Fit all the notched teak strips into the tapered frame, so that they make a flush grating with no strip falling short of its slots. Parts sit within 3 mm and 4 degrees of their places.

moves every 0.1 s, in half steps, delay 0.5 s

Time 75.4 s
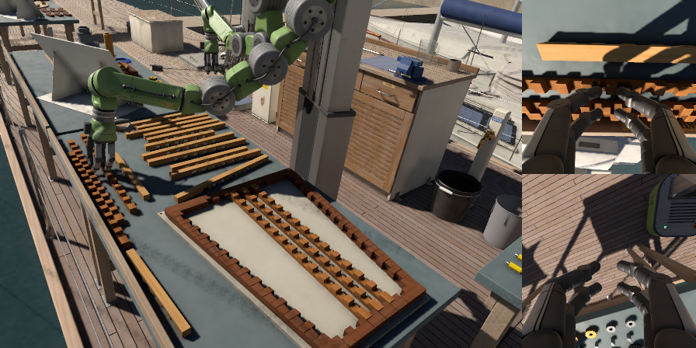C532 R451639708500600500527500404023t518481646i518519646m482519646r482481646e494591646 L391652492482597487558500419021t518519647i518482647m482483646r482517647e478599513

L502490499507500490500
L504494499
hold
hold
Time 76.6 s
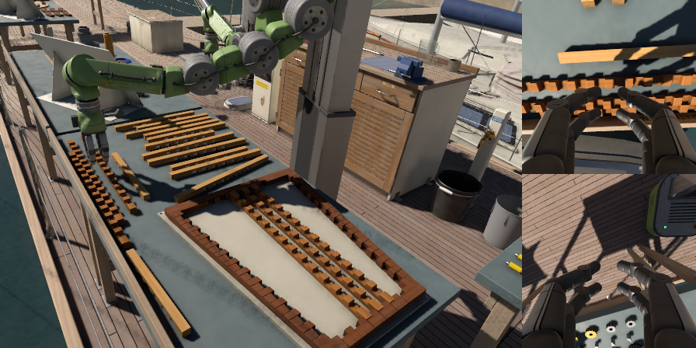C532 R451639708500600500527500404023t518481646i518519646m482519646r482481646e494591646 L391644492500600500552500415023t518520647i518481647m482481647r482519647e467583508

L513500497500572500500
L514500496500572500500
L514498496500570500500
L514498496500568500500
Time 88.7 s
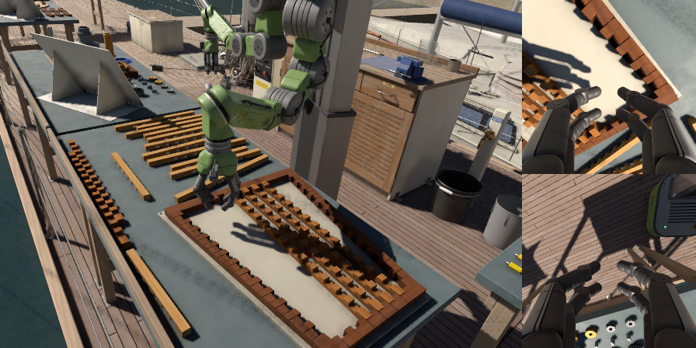C532 R451639708500600500527500404023t518481646i518519646m482519646r482481646e494591646 L483641442501600500400501507022t518519647i518481647m482481646r482519647e524599503

L401500549501528502500
L399500548501528502500
L399500548499528502500
L401502547499528502500
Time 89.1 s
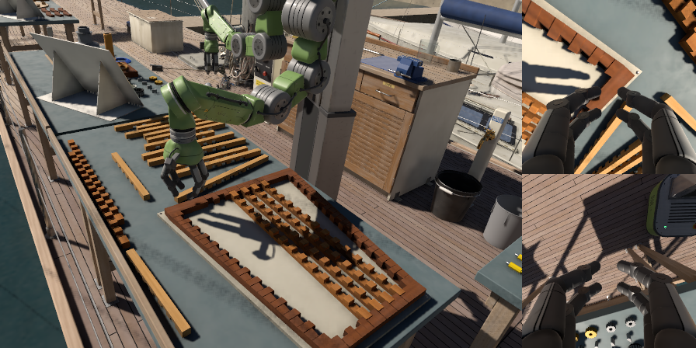C532 R451639708500600500527500404023t518481646i518519646m482519646r482481646e494591646 L461641452501600500404501527022t518519647i518481647m482481646r482519647e515598502

L401502547501530502500
L399504548501530502500
L399506548499528502500
L401506549499528502500
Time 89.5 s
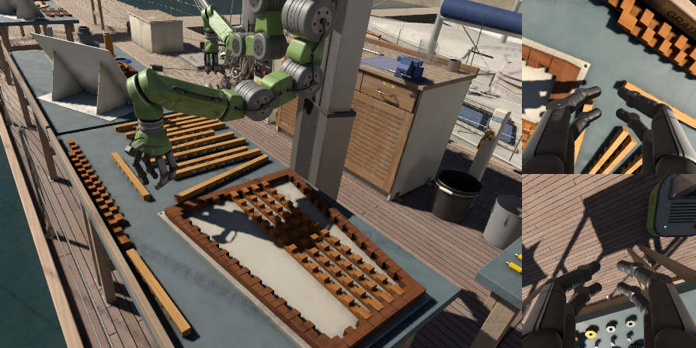C532 R451639708500600500527500404023t518481646i518519646m482519646r482481646e494591646 L439641462501600500412501547022t518519647i518481647m482481646r482519647e503596502

L404506546501528504500
L421506538501524504500
L443504525499516504500
L471500513499508502500
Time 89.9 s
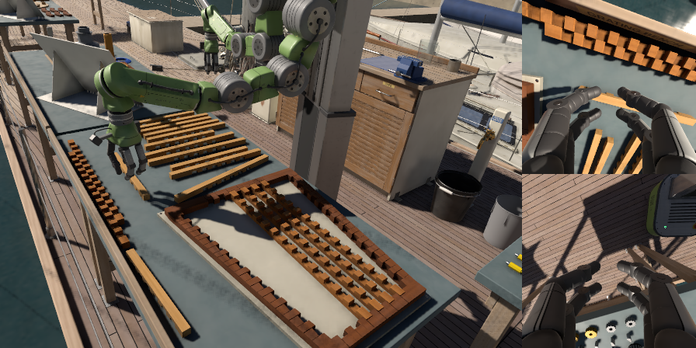C532 R451639708500600500527500404023t518481646i518519646m482519646r482481646e494591646 L418642473501600500424501565022t518519647i518481647m482481646r482519647e487591502

hold
L503500497501500502500
hold
hold
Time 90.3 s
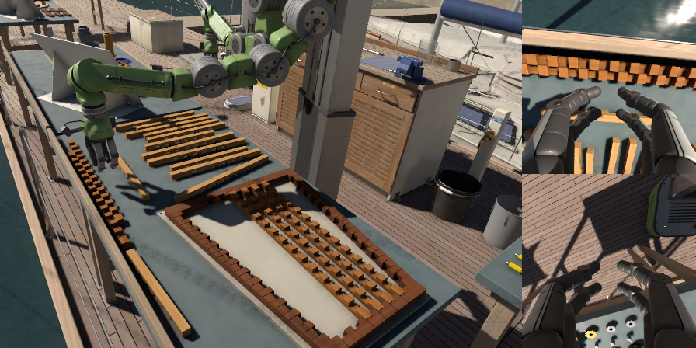C532 R451639708500600500527500404023t518481646i518519646m482519646r482481646e494591646 L398644483501600500438501578022t518519647i518481647m482481646r482519647e472581504

hold
hold
L505498497
hold
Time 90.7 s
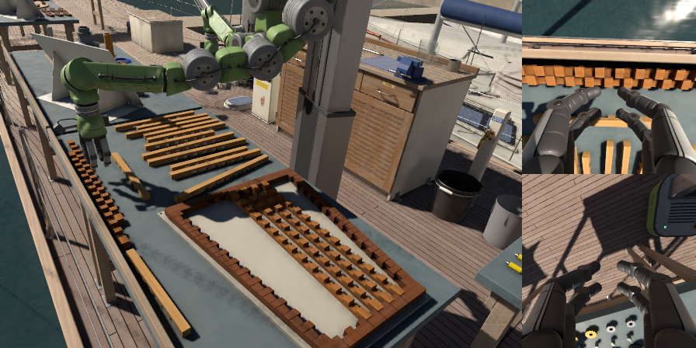C532 R451639709500600500527500404023t518481646i518519646m482519646r482481646e494591646 L394644485501600500441501580022t518519647i518481647m482481646r482519647e468578505

hold
hold
hold
L502514499t500498499i500503499m500502499r500497499
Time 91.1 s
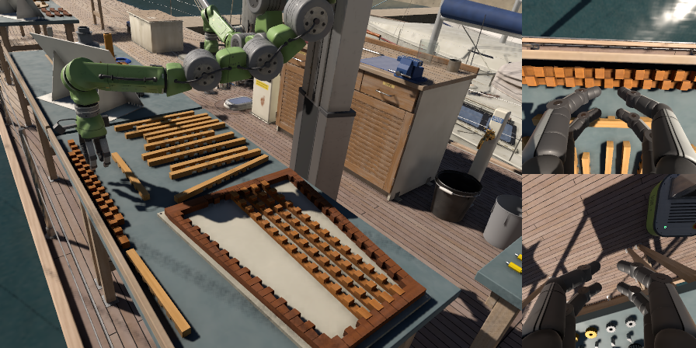C532 R451639708500600500527500404023t518481646i518519646m482519646r482481646e494591646 L394644485500600500441500580022t518519647i518481647m482481646r482519647e468578505

L503528497t500494498i500509497m500507498r500492498
L503538497t500498499i500503499m500501499r500498499
L501536498t500496499i500506498m500506499r500494498
L502530499t500502501i500496501m500498501r500503501
L502520499
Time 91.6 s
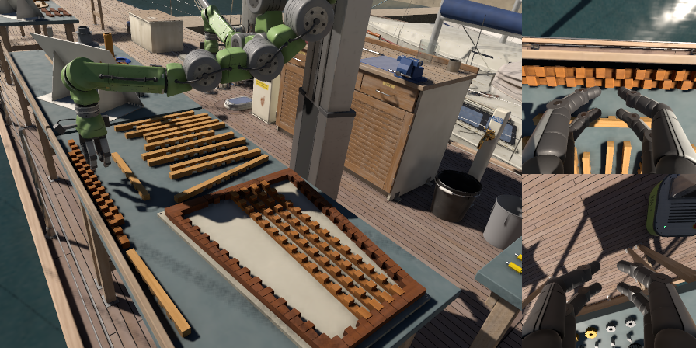C532 R451639708500600500527500404023t518481646i518519646m482519646r482481646e494591646 L394644484500600500441500580022t518519647i518481647m482481646r482519647e468578505

L504512499
Li500498501m500498501r500502501
hold
Lt500499501i500501501m500501501r500498501
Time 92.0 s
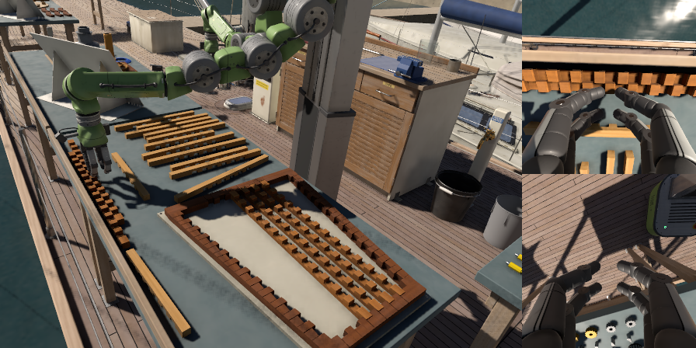C532 R451639708500600500527500404023t518481646i518519646m482519646r482481646e494591646 L394652484501600500441500580013t518515645i518486645m482485645r482514645e468579504

Lt500497501i500503501m500504500r500495500
Lt500496501i500504501m500505500
Lt500499500i500505500m500505500r500494500
Li500501499m500505500r500495500
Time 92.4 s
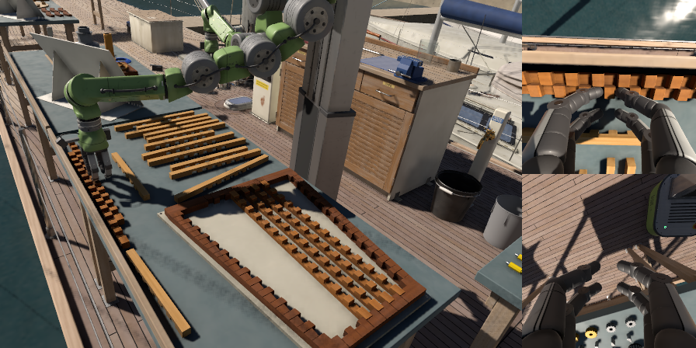C532 R451639709500600500527500404023t518481646i518519646m482519646r482481646e494591646 L394654484500600500441500580017t518516646i518483646m482483646r482517646e467579504

Lt500500499m500505500r500495500
Lm500505500r500494500
Lm500505500r500495500
Lt500496498i500506498m500506497r500494497
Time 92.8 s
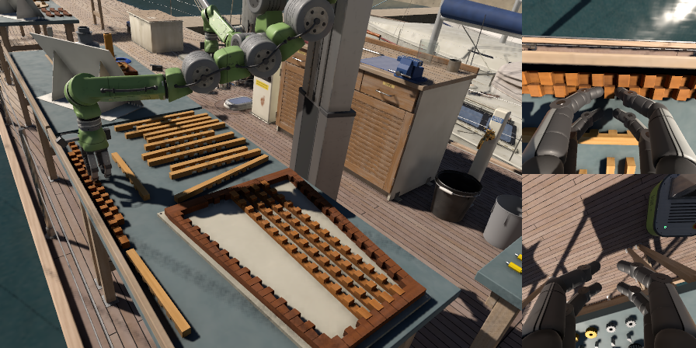C532 R451639709500600500527500404023t518481646i518519646m482519646r482481646e494591646 L394654484500600500441500580015t518515647i518484647m482486647r482513647e467579504

Lt500485494i500521491m500520489r500480489
Lt500476488i500534481m500532478r500468478
Lt500474486i500537478m500535475r500465474
L504500499t500474486
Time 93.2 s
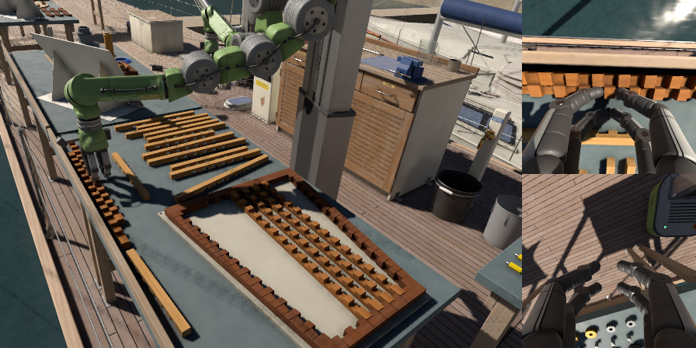C532 R451639708500600500527500404023t518481646i518519646m482519646r482481646e494591646 L394654484500600500441500580015t518515646i518484646m482492647r482507647e467580504

L508498502t500481490i500530482m500532479r500468478
L510490503t500480489i500531480m500533477r500467477
L516490509t500479488i500532479m500534476r500466475
L527490516
L537496523
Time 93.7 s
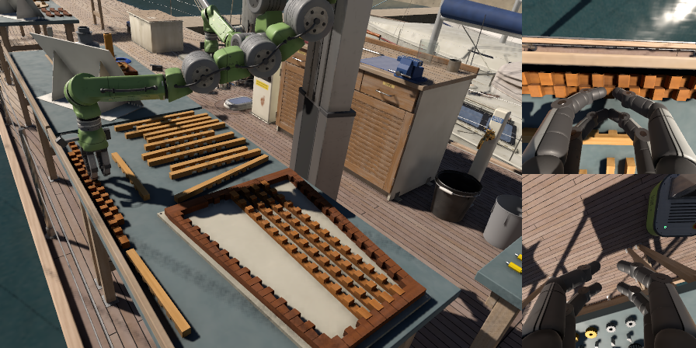C532 R451639709500600500527500404023t518481646i518519646m482519646r482481646e494591646 L393653484500600500441500580003t518508644i518490644m482495645r482504645e467579504

L535496522
L523502515
L509508505t500479488i500532480m500533477r500467476
Lt500486493i500524487m500524485r500476485
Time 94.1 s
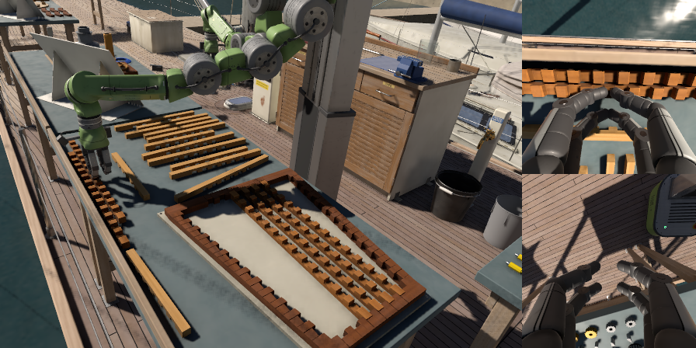C532 R451639708500600500527500404023t518481646i518519646m482519646r482481646e494591646 L394652485500600500441500580002t518509644i518490645m482495645r482504645e469581505

L501504498t500498499i500507497m500505496r500496496
Lt500508502i500494501m500490501r500511501
Lt500509503i500491502m500488502r500513502
Lt500510503i500490502r500511502
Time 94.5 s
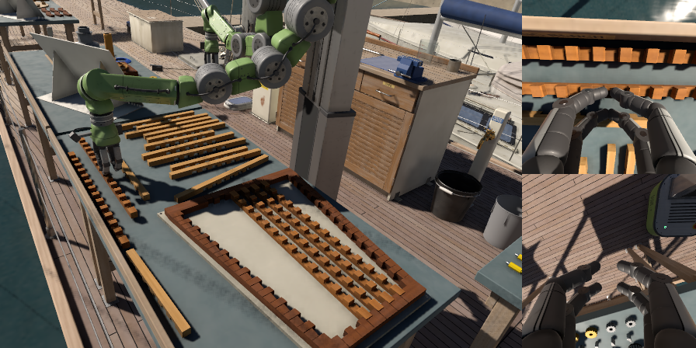C532 R452639709500600500527500404023t518481646i518519646m482519646r482481646e494591646 L400652489500600500440500580002t518509644i518490645m482495645r482504645e476588508

Lt500507502i500494501m500494501
L502498499t500502500i500499500
L502494499t500499500
L504480499
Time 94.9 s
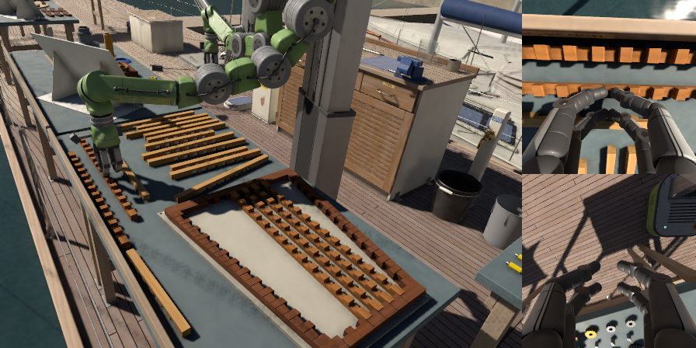C532 R451639708500600500527500404023t518481646i518519646m482519646r482481646e494591646 L400653489500600500441500580003t518509644i518491645m482494645r482506645e475588508

L504464499t500500499i500499500m500498500r500502500
L502456499t500501500i500498500
L502458499t500501500
L502474499
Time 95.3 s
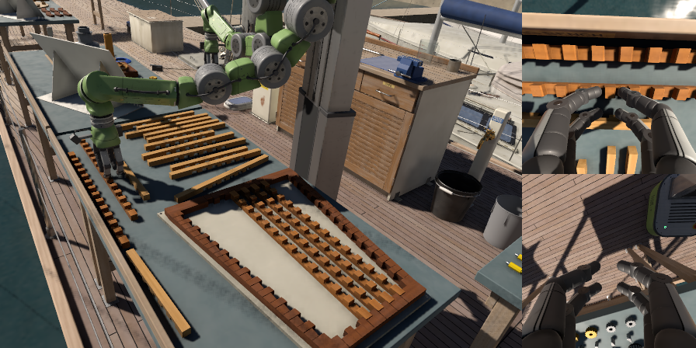C532 R451639708500600500527500404023t518481646i518519646m482519646r482481646e494591646 L401654489500600500441500580022t518520647i518482646m482483647r482517647e475588508

hold
hold
hold
L499496502500484500500
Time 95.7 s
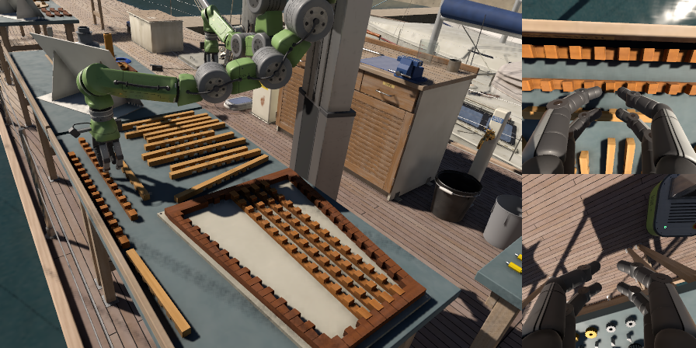C532 R451639708500600500527500404023t518481646i518519646m482519646r482481646e494591646 L401648489500600500441500580022t518519646i518481646m482481647r482519647e476587508

L494492507500466500500
L489492509500448500500
L487492511500436500500
L485494510499430502500
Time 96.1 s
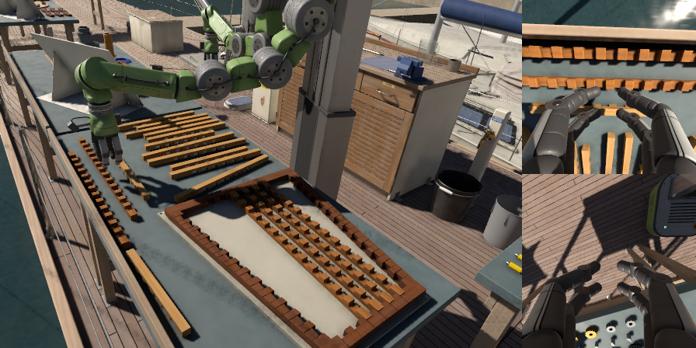C532 R451639708500600500527500404023t518481646i518519646m482519646r482481646e494591646 L401644489500600500441500580023t518519647i518480646m482481647r482519647e475586508

L484494512499430502500
L484498512500430500500
L484498512500430500500
L486500513500428500500
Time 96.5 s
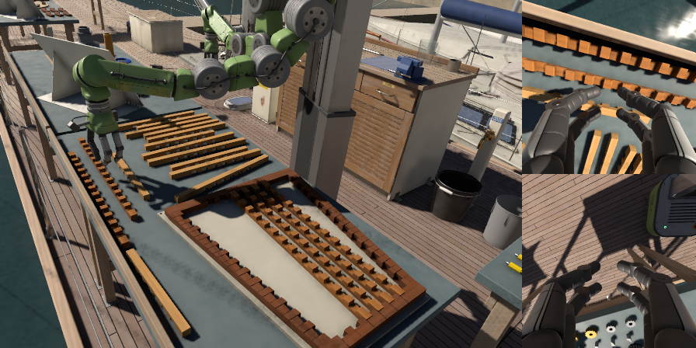C532 R451639708500600500527500404023t518481646i518519646m482519646r482481646e494591646 L399643491501600500421500561023t518519647i518480646m482481647r482519647e474585508

L486500513500428500500
L486502513500428500500
L487504511499432502500
L489504509499444502500
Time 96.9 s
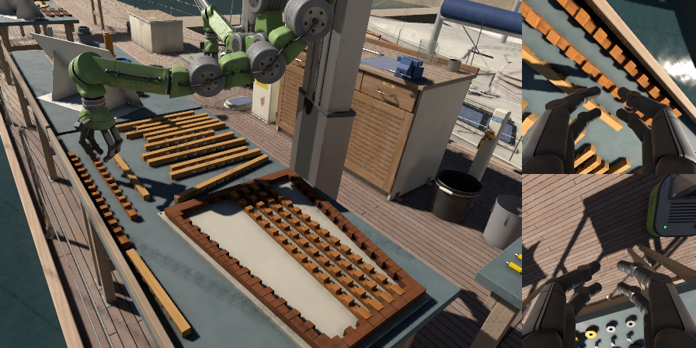C532 R451639708500600500527500404023t518481646i518519646m482519646r482481646e494591646 L395643493500600500401500515023t518519647i518480646m482481647r482519647e471584509

L492504506499458502500
L497502503500476500500
hold
hold
